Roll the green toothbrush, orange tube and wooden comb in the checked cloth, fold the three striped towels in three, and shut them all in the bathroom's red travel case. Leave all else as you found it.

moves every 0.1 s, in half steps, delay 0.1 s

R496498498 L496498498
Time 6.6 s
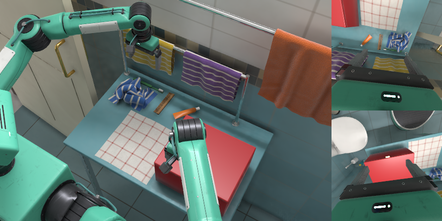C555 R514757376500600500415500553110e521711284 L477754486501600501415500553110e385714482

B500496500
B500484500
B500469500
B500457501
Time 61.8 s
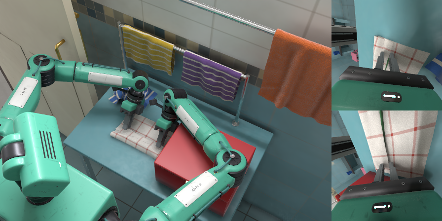C555 R490826437471583453542556572016e547764381 L455825459471583452542556571016e381759479

hold
R504492506 L504492506502500501500
R509486513502500501503 L509484513502500501503
R512478517503500499500 L511476518503500499500
R512472517505500498505 L511470518505500498509
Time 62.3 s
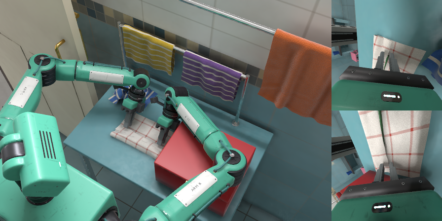C555 R492824439471583453542555572019e547763381 L456823461471583453542556572019e382758479

R507468510508500497500 L508468510508500497500
R504466502509500495503e508472497 L502470501511500496508
R502464496512500492500 L498470499514500493500
R500464496516500490503 L499470497516500490508
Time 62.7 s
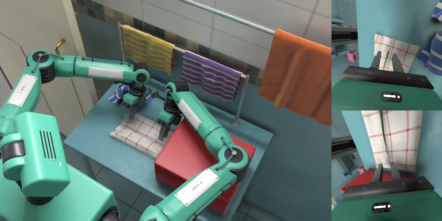C555 R493818441473587458544550575024e548759381 L458817463473587458543550575033e382754479

R501464494518500489500 L499470497519500487500e480468504
R501462494521500488500 L497470497522500486506
R501464494522500486500 L498472495521500488500
R501468494521500488503 L498476495519500487503
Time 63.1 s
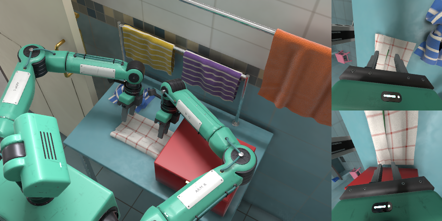C555 R494810441482594471547534581027e552752378 L458811463482594472547533581047e376747480

R499476493516500490500 L498482495516500490500
R498482495512500492500 L498486495512500492500
hold
hold
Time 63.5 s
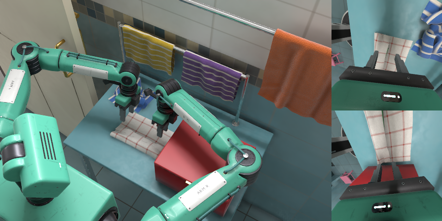C555 R494805440489598482549521584030e555747375 L457808462489598482549521584050e372743480

hold
hold
R500472496503500497503 L498498495503500497504
R502444495507502494506 L498498490506500496510
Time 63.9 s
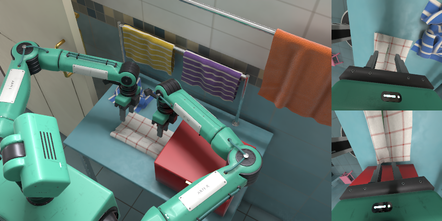C555 R494805440489598482549521584030e555747374 L457808462489598482549521585050e372743480

R504420491512502492500 L500498485507502494500
R508410488512500492504 L502500481509502495506
R514418484512500492500e509448480 L505500480509500495500
R518436480510500493500 L508502477509500495500
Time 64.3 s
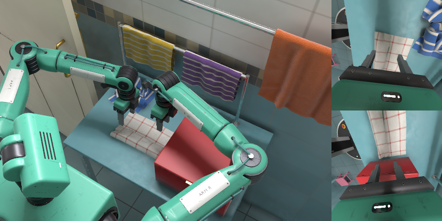C555 R495788438494599491551511585040e557738371 L458808459492599488551514585066e371743480

R525454474507498494500 L512504474509500495500
R534472465506496496505 L514504473507500494505
R547478455505494498500 L520504470507500494500
R556480444503492497500 L524506467507500494500
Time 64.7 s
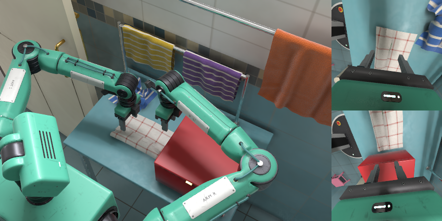C555 R502779432498600497549504587045e561731364 L460809454496600494551507586071e373742480

R566482437503490497500 L525510463506500496500
R570486433503490497505 L525512465506500496505
R573490430503488499500 L523514469506500496500
R571492431501488498500e526506404 L519516473
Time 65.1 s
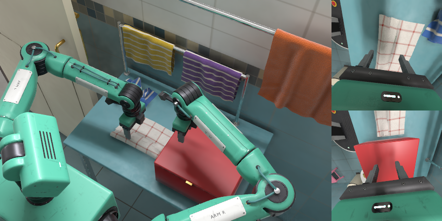C555 R516776418500600500543500590050e569732346 L466812447499600499551501586076e380743480

R565494435501488498500e519506410 L514520480
R559496437500486500500e513512418 L508526488
R558498439498484499500e510516419 L504536491
R556498440498484499500e505510421 L503544493
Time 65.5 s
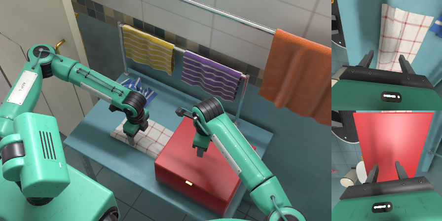C555 R531775404500600501533500594050e573734325 L469817443500600500551500586076e385746479

R550498443500484500500 L500546496
R544498452500486500500 L499540497
R534498465498490499500 L499530497e505514498
R521498477498494499500 L498520499e505508498
